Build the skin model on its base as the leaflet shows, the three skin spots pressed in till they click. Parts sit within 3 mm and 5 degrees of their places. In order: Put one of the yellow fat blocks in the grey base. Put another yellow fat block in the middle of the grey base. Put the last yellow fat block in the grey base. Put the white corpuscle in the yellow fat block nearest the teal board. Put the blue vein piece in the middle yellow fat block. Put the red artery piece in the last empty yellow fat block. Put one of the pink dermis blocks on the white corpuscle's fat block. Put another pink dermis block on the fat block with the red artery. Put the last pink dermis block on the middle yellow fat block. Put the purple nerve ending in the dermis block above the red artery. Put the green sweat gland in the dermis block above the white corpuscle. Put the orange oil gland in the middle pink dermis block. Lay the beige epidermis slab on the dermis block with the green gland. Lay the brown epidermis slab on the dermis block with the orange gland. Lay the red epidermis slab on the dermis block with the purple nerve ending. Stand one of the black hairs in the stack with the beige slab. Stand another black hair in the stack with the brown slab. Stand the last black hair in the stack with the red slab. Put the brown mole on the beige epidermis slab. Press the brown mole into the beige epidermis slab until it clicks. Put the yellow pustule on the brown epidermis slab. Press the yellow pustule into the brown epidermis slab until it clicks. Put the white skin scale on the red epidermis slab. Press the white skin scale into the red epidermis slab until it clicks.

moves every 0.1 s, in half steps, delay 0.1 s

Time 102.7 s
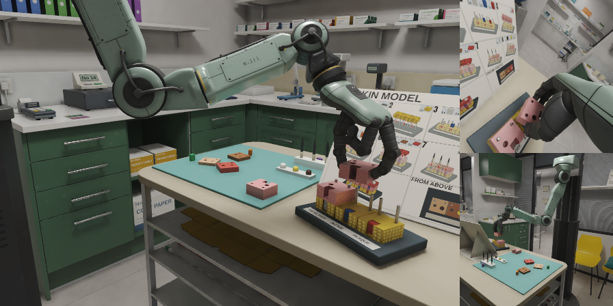C516 R562552408500600500565500424053t520520648i531591650m508591650r487551567e455516421

R527508445500532500500
R523512453498528499500
R516516467498520499500
R509518481498510501500
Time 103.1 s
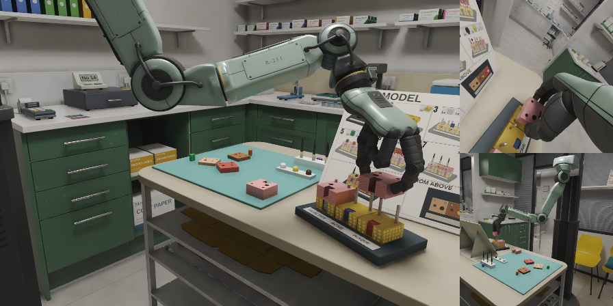C516 R567555397500600500547500412053t520520648i531591650m508591650r487551567e463513420

R504512493500504500500
hold
R498498501
hold
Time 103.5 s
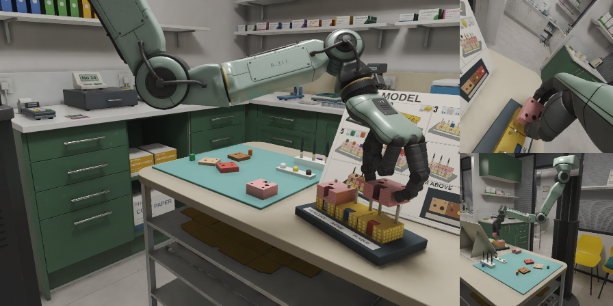C516 R567557396500600501546500411053t520520648i531591650m508591650r487551567e464513419

hold
hold
R498508501499500498500
R496514501
R496514501
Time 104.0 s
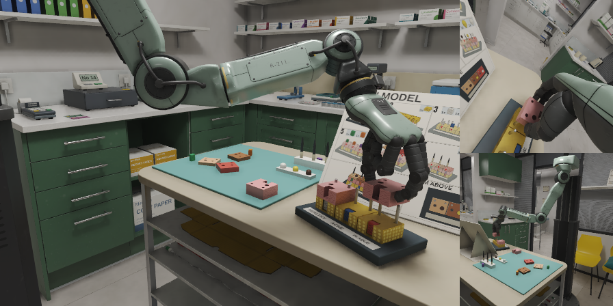C516 R567557396501600500546500411053t520520648i531591650m508591650r487551567e464513420

R500514500
R500520500
R500524500
R500528500
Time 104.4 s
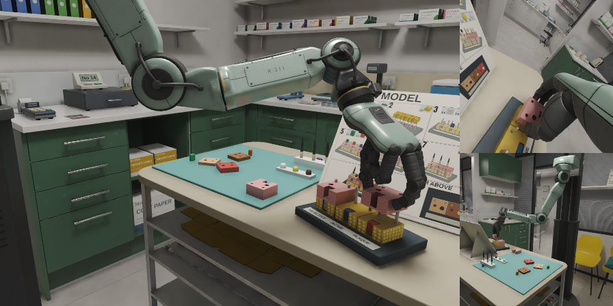C516 R567562397501600500546500411053t520520648i531591650m508591650r487551567e463513420

R500526500
R498522501
R500514500
R500508500
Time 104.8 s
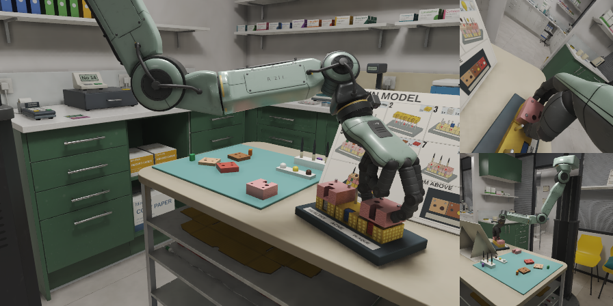C516 R567568397501600500546500411053t520520648i531591650m508591650r487551567e462514420

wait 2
Rt501510499i500495499m500495499
Rt499500500i500499500m500499500
Rt500499500i500501500m500501500
hold
Rt500499500i500501500m500501500
Ri500501500m500501500
Rt500496500i500506500m500505500r500500501
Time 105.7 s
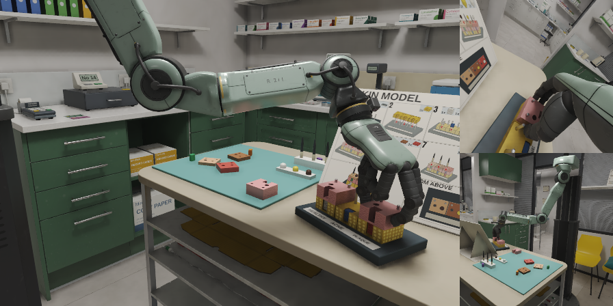C516 R567568397501600500546500411057t520517649i531593650m508593650r487551567e462514420

Rt500493500i500509500m500509500r500498506
Rt500492500i500509500m500509500
Rt500495500r500499506
Rr500499507
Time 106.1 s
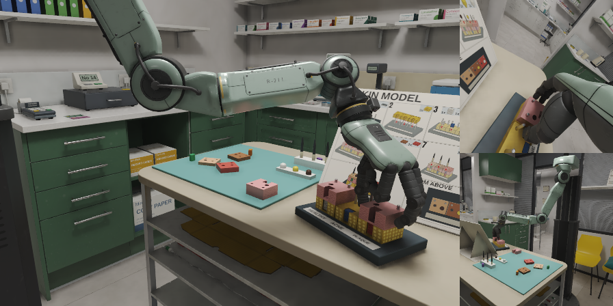C516 R567568397501600500546500411074t520510649i531603650m508603650r487549573e462514420

Rr500499506
R500490500
R498472501r500500502
R484458510
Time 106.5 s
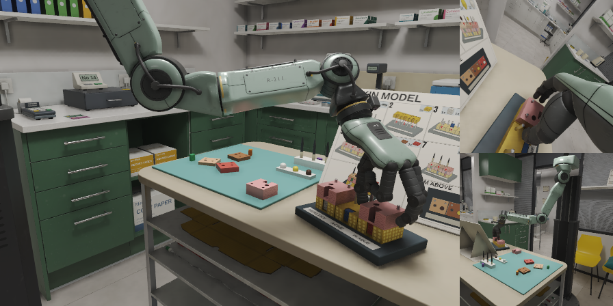C516 R567565397501600500546500411075t520509649i531603650m508603650r487548579e462514420

R460450527500496500500
R439454543500494500500
R428468554501492502500
R425480561501492502500
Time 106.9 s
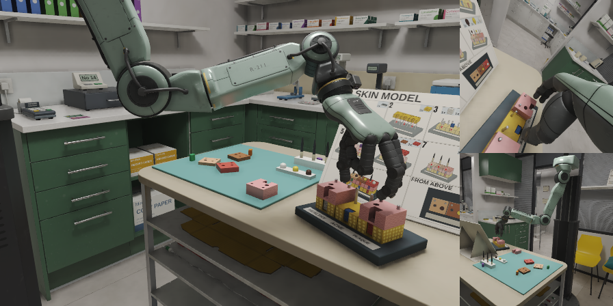C516 R555556405502600500549499413075t520509649i531603650m508603650r487549580e451518422

R426490563499490502500
R427498567499490502500
R428502571501490504500
R430506572501490504500
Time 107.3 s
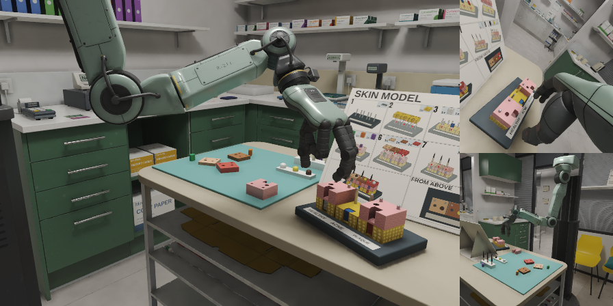C516 R541554418502600499555498416075t520509649i531603650m508603650r487549580e440521423

R433510576501490502500
R438516579501490502500
R445522581501490504500
R452530583503488503500
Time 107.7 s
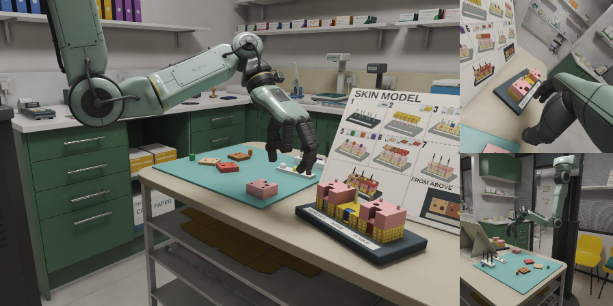C516 R527556435501600499561498421075t520509649i531603650m508603650r487549580e429522422

R456540582503488503500
R463546572501490502500
R474554557501492502500
R486552539
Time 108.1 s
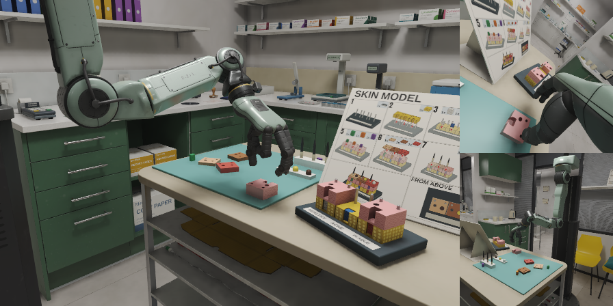C516 R518565451501600499567498426075t520509649i531603650m508603650r487549580e425523422

R493542519
R498528507502498501500
hold
hold
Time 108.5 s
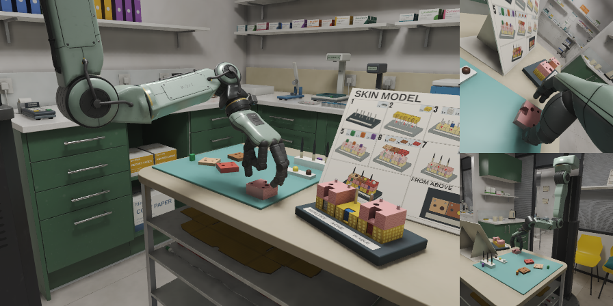C516 R517573455500600499568500427075t520509649i531603650m508603650r487549580e425523422

hold
R498514499t500504500i500497500m500496500
R498528499t500506500i500495500m500495500
R499526498m500495500
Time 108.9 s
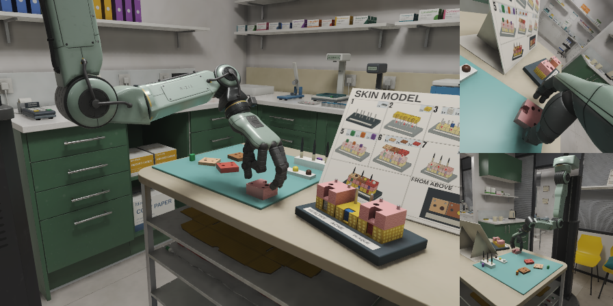C516 R516576455500600500568500427070t520512649i531601650m508600650r487549580e424523422

R500518500t500505500i500495500m500495500
R500510500502500499500t500504500i500495500m500495500
Rt500504500i500495500m500495500
Rt499504500i500495500m500495500
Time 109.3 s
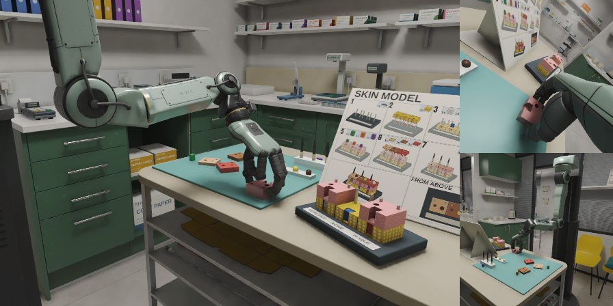C516 R516579455500600500568500427058t520517649i531595650m508594650r487549580e424523422

Rt499504500i500495500m500495500
Rt500499500i500499500m499500500
Rt501506499i500498499m500497499r500500499
Rt501514498i499495499m500494498r500500496
R500496500t501520497i499491499m500491498
R500482500500496500500r500500496
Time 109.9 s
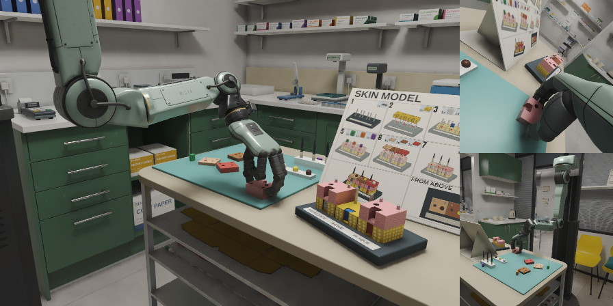C516 R516579455500600500568501427054t520519648i531592650m508592650r487549578e424523422

R500466500500492500500t501519497i499489499m499489498r500500497
R500464500500482500500r500500497
R500470500500470500500r500500497
R499478498500466500500r500501497
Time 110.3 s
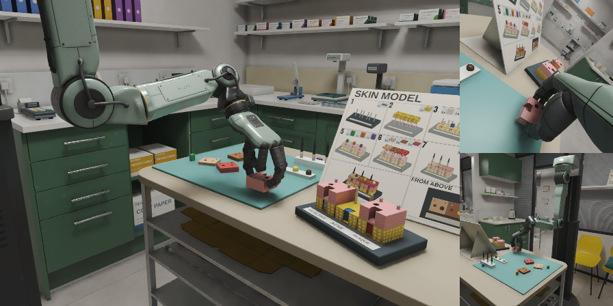C516 R516573455500600500574500432053t520520648i530591650m508591650r487549574e422523420

R499484498500464500500
R499488498500464500500t501520497r500501497
R501492498499464498500
R500496500500464500500
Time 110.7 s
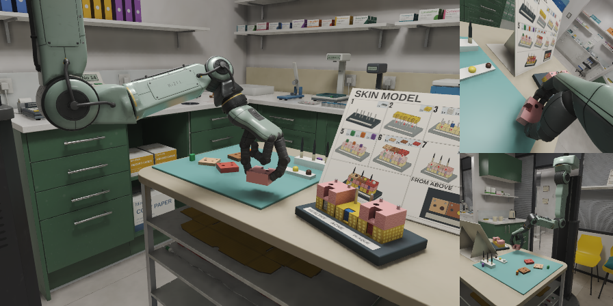C516 R516569455499600500591501458053t520520648i530591650m508591650r487550570e415523416

R500496500502466499500r500501498
R499496498501466498500
R499498498499464498500
R499502498500464500500
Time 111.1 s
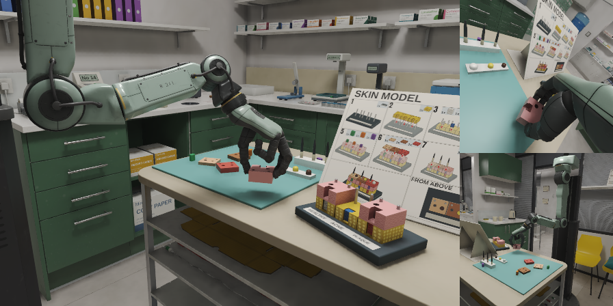C516 R516568454500600500599500485053t520520648i530591650m508591650r487551568e410522414

R499504498502464499500
R500504500502466499500
R500506500500466500500
R499510498500464500500
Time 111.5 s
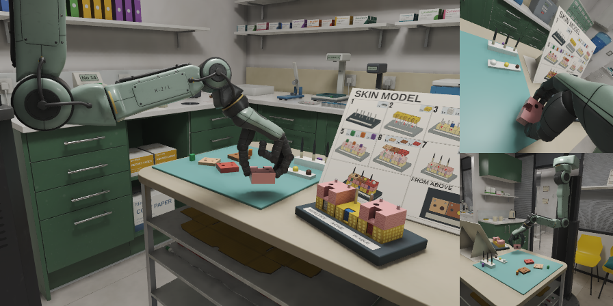C516 R516569454500600500599500513053t520519648i530591650m508591650r487551568e408522414

R499514498500464500500
R499516498500468500500
R499520498500474500500
R500524500502480499500
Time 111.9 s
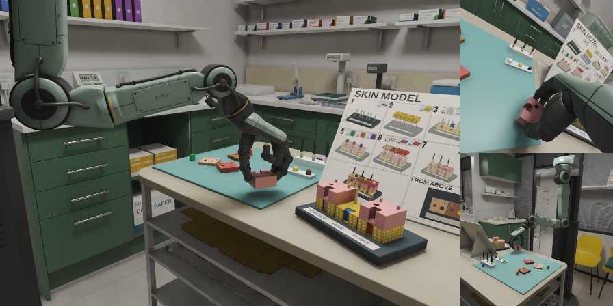C516 R516573454500600499593501538053t520519648i530591650m508591650r487551568e408522415

R500524500502488499500
R500520500
R500514500500498500500
R500510500
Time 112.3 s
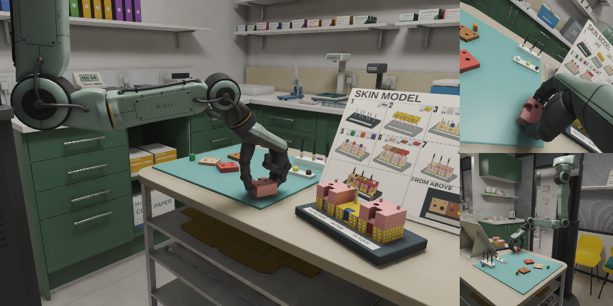C516 R516578454500600500589500545053t520519648i530591650m508591650r487551568e408522416

R500506500
hold
hold
Rt501515498i500493499m500493498r500501500
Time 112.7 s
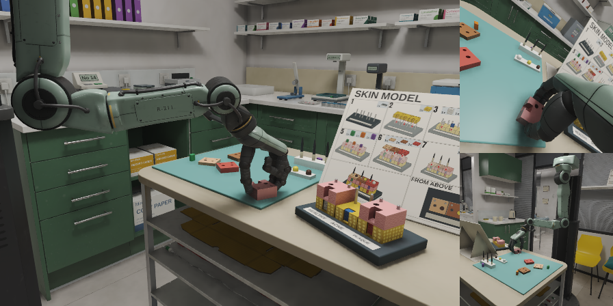C516 R516579454500600500589500546056t519518649i531592650m508593650r487551568e408522416

Rt500505500i500498500m500498500
Rt500499500i500501500m500501500r500499500
Rr500499500
Rt500499500i500501500m500501500
Ri500501500m500501500
Rt500497500i500503500m500503500
Rt500494500i500507500m500507500r500499503
Rt500492500i500509500m500509500r500499506
Rt500495500i500506500m500506500r500499506
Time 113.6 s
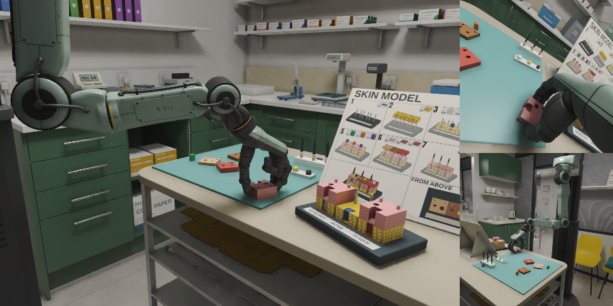C516 R516579454500600500589500546068t519512649i531599650m508599650r487550570e408522416

Rr500499507
Rr500499506
R500498500r500499505
R500480500r500500503
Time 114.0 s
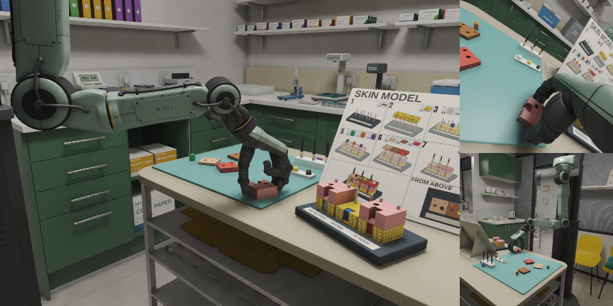C516 R516579454500600500589500546073t519510649i531602650m508602650r487548578e408522416

R500460500500504500500
R500454500500516500500
R502460499500528500500
R502470501500534500500
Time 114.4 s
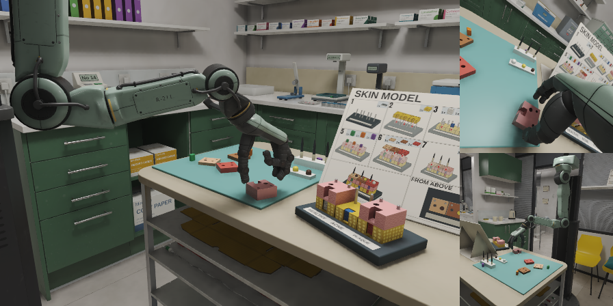C516 R516570454500600500594500535073t519510649i531602650m508602650r487548579e408522415

R501480502498536501500
R502488501498538501500
R502490501500538500500
R502490501500536500500
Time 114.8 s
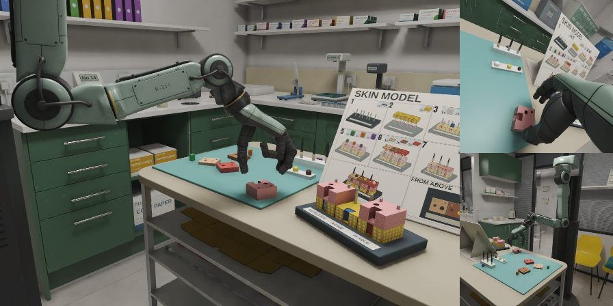C516 R517566454500600500600500506073t519510649i531602650m508602650r487548579e409522414

R502492501500536500500
R502494501500536500500
R502496501500536500500
R502498501498536501500
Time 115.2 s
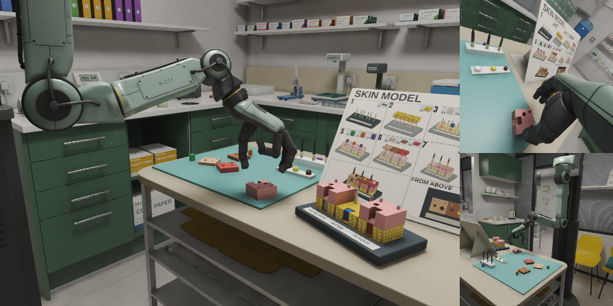C516 R517565454500600501598500478073t519510649i531602650m508602650r487548579e413522414

R503498503499536502500
R501498502501536502500
R502500501500536500500
R502502501498536501500
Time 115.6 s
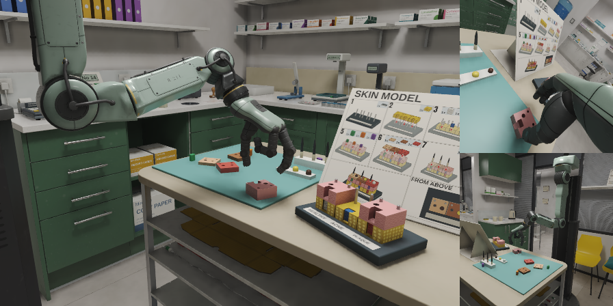C516 R518565455500600501587500451073t519510649i531602650m508602650r487548579e419523418

R502502501498536501500
R501506502501536502500
R502506501501536502500
R502508501500536500500
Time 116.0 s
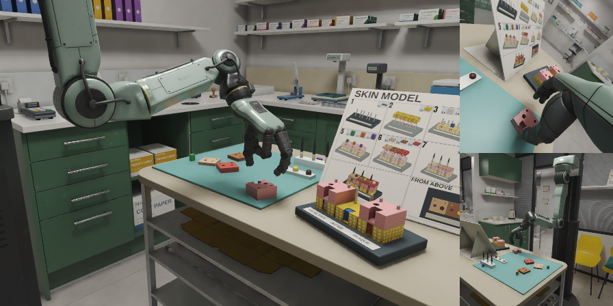C516 R518566455500600501570501429073t519510649i531602650m508602650r487548579e426523423

R502512501498536501500
R502516501498534501500
R501520502500530500500
R500526500501520502500
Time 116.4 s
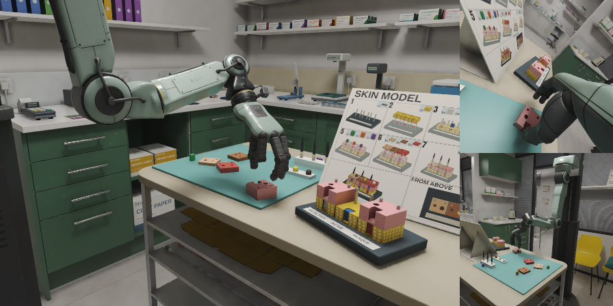C516 R518568455500600500551500414073t519510649i531602650m508602650r487548579e430522427

R500526500501510502500
R500516500
hold
R500500500
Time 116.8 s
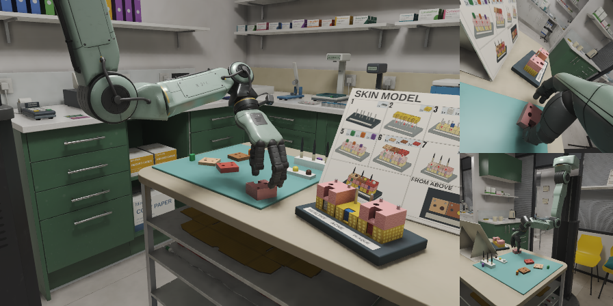C516 R518573455500600500545501411073t519510649i531602650m508602650r487548579e433522428

hold
R500502500t500502500i500499500m500498500
R500514500t500505500i500496500m500495500
R500528500t500505500
R500528500t500505500i500496500m500495500
R500518500t500504500i500495500m500494500
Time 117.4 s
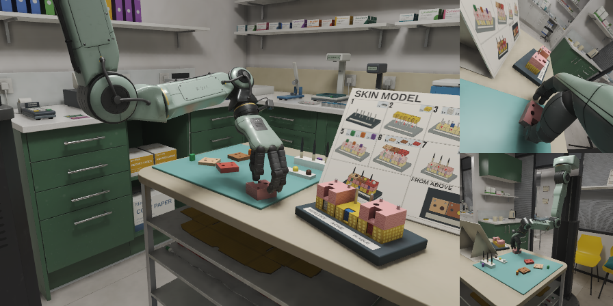C516 R518578455499600500545501411064t519515649i531598650m508597650r487548579e433522428

R500508500t500504500i500495500
Rt500504500i500495500m500494500
Rt500504500i500495500m500494500
Rt500504500i500494500m500500499
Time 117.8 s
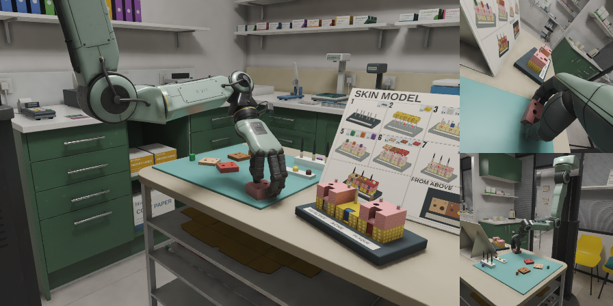C516 R518579455500600500545501411054t520518649i531592650m508591651r487548579e433522428

Rt500499500i500494500
Rt500503500i500498500m500496499
Rt501511499i500495499m500492499r500500498
R500498500500498500500t501520497i499493498m500489498r500500496
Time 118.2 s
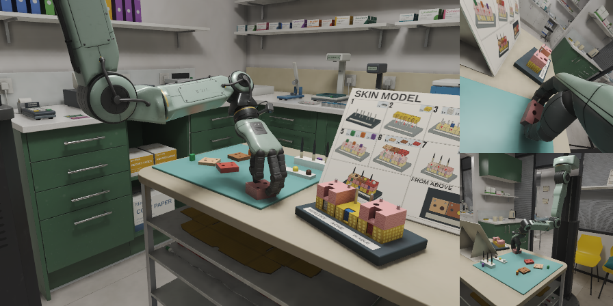C516 R518579455500600500545501411053t519518649i531590650m508590650r487549579e433522428

R501482498500496500500t502521496i499491498
R506464492500492500500t501522496i499491498m500489497r500500496
R518454481500482500500r500500497
R528452472500470500500t501520497r500500497
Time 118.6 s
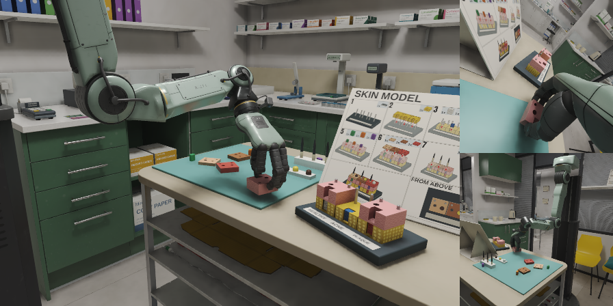C516 R520572453499600500552501415051t520520649i531589650m508589650r487549574e431522427

R533456468500464500500i499490499r500501497
R533462467499464498500
R533468467499464498500r500501497
R533470467499464498500
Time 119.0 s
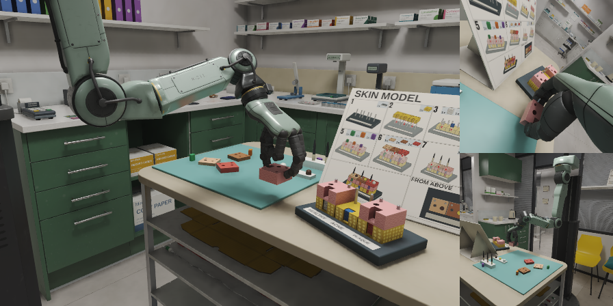C516 R527564447499600500571501430051t520520649i531589650m508589650r487550571e429522424

R530472465499464498500r500501497
R530474465499464498500
R533476467499464498500
R533476467499464498500r500501499
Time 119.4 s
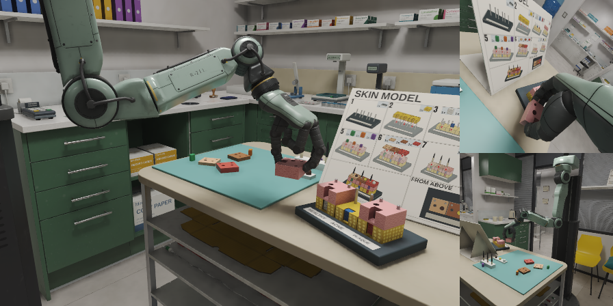C516 R535558438499600500590501456051t520520649i531589650m508589650r487551568e427523421

R534478466500464500500
R534480466500464500500
R533480467499464498500
R530482465499464498500
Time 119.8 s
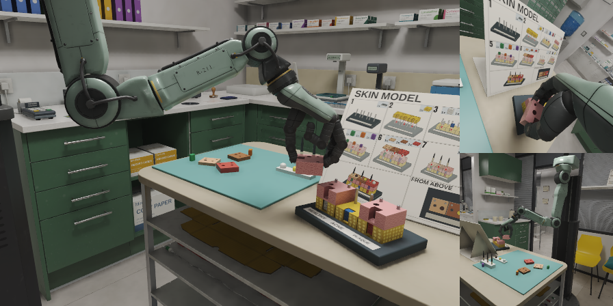C516 R542553431499600500599501483051t520520649i531589650m508589650r487551567e431522420

R532484465499464498500
R533486467500466500500
R533490467500466500500
R532492465500464500500
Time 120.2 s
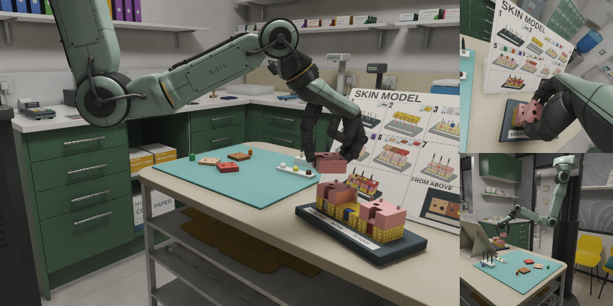C516 R550550423500600500599500511051t520520649i531589650m508589650r487551567e439521418

R532496465500464500500
R533500467499464498500
R529512469499468498500
R524522473500472500500
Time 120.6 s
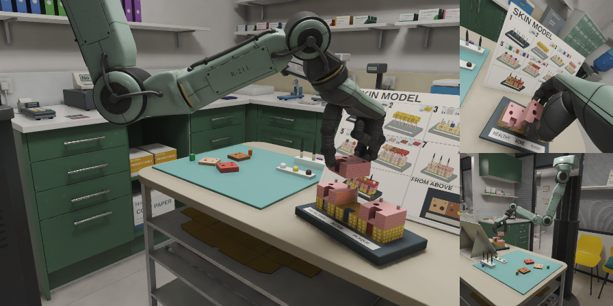C516 R557551415500600500593500537051t520520649i531589650m508589650r487551567e449518414

R516530483500482500500
R506530492500492500500
R499518498
R500504500
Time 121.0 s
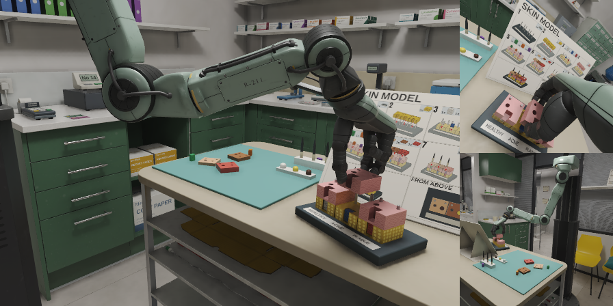C516 R559557413499600500589501546051t520520649i531589650m508589650r487551567e452517412

hold
hold
R500506500499500498500
R502512501497500497500
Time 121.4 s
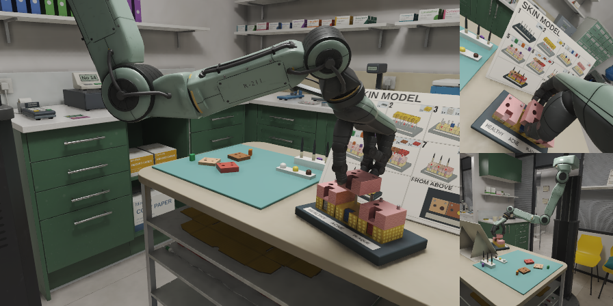C516 R559557413500600500589500546051t520520649i531589650m508589650r487551567e452517412

R501512502
R500514500
R500520500
R500526500
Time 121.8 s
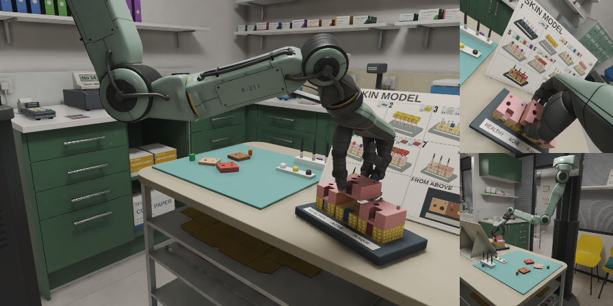C516 R559561413501600498589500546051t520519649i531589650m508589650r487551567e451518412

R500528500
R498528501
R498522501499500498500
R500514500
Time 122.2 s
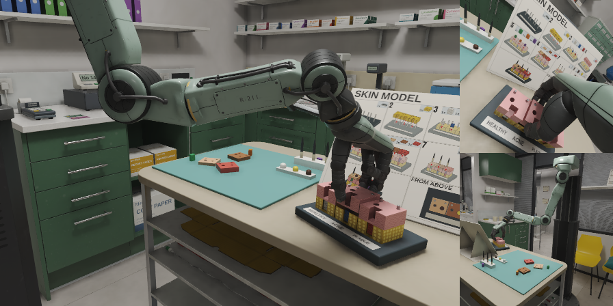C516 R559567413501600498589500546051t520519649i531589650m508589650r487551567e450518413

R500506500
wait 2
R500502500t500510499i500495499m500494499
Rt501500500i500499500m500499500
Rt500499500i500501500m500501500
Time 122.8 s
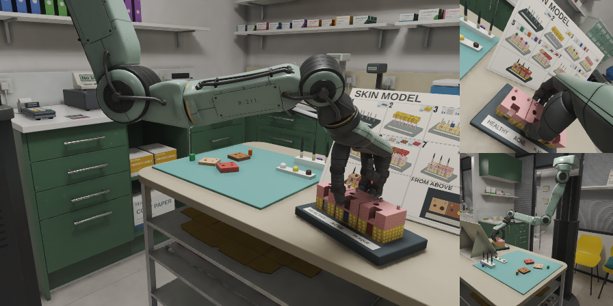C516 R559568413502600498589499546054t520517649i531590650m508590650r487551567e450518413

hold
Rt500499500i500501500m500501500
Ri500501500m500501500
Rt500496500i500506500m500506500r500500501
Rt500493500i500510500m500509500r500498506
Rt500491500i500511500m500511500r500499506
Rt500490500i500511500m500511500r500499506
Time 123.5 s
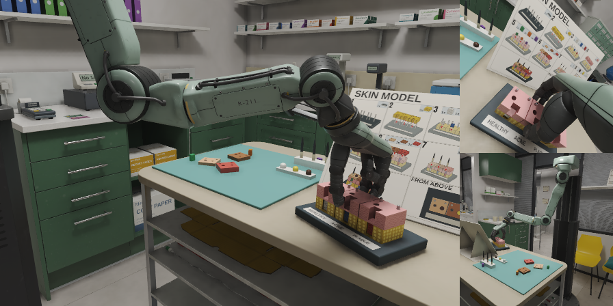C516 R559568413502600498589499546063t520514649i531596650m508596650r487551569e450518413

Rt500490500i500510500m500511500r500499506
Ri500508500m500508500r500499506
Rt500497500r500499504
hold
